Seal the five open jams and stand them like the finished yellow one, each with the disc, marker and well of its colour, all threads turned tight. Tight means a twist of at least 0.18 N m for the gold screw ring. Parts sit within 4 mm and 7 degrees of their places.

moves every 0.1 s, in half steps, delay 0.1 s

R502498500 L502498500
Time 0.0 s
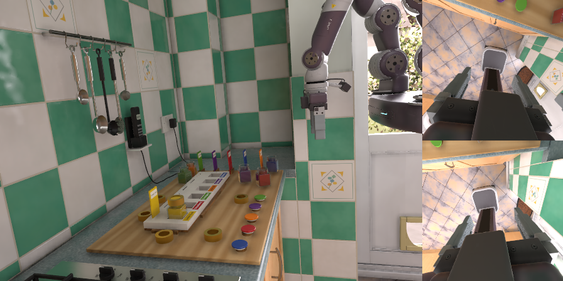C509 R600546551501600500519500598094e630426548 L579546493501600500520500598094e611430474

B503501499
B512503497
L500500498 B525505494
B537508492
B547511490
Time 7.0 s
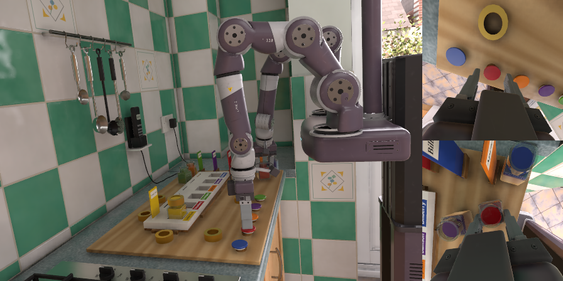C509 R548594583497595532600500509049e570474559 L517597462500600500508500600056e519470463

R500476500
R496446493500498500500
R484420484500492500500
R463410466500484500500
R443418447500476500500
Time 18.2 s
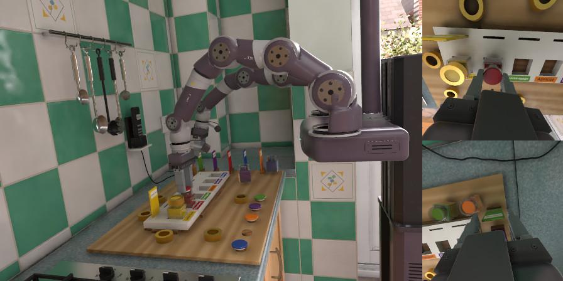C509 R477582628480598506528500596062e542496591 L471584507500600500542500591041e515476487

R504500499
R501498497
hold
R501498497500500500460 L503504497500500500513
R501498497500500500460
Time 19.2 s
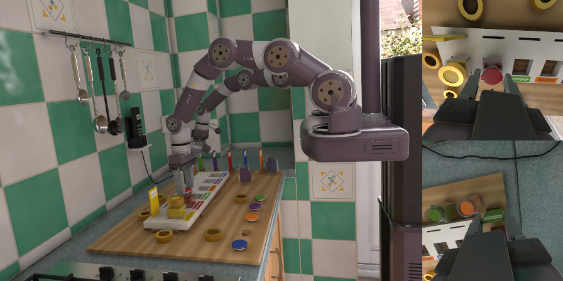C509 R477582629479598505529501596049e542496591 L471585507500600500542500591054e515477487

R501498497
hold
hold
hold
R501488497 L503486495
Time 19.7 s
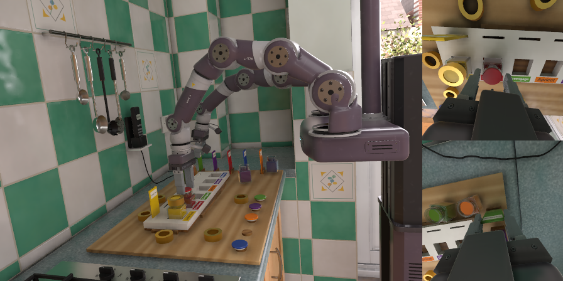C509 R477582629479598505529501596049e542496591 L471585507500600500542500591054e515477487

R501474497 L503472491
R501448497 L508450474500496500500
R503424495 L517436454500490500500
R501410483 L523450436500488500500
R497414465 L525474429500486500500
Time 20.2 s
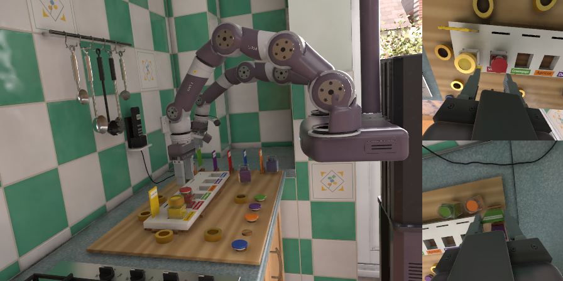C509 R477570628479598506529501596049e543489590 L473574501499600500538500592054e518468483

R489438436 L519490443499490498500
R483466411500500500500 L510498467499494498500
R479486393 L504500486
R476496382501500502500 L503500495
R477498373
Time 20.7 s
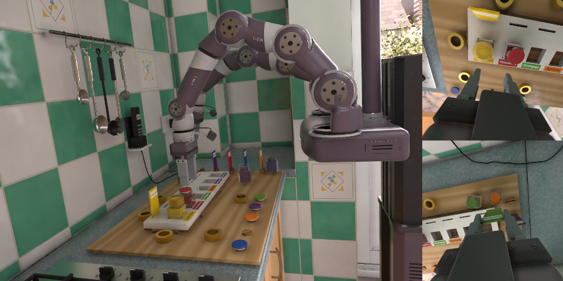C509 R473559607479597506529500596049e543474579 L476572491500600500532500595054e521463477

R479496372
R477496373499500503500
R477500373
R475498373
R475498373
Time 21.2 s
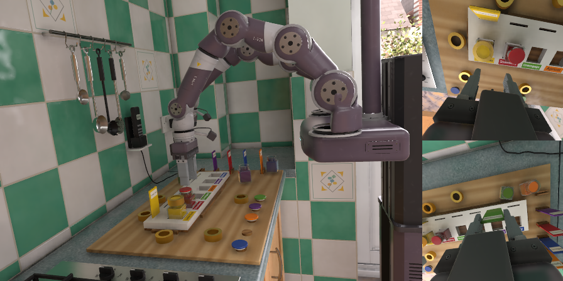C509 R466559573477597507529500596049e540469561 L476572491500600500532500595054e521463477

R475500373499500503500
R478504377
R480516389
R484534406499498503500 L502498499
R489548436
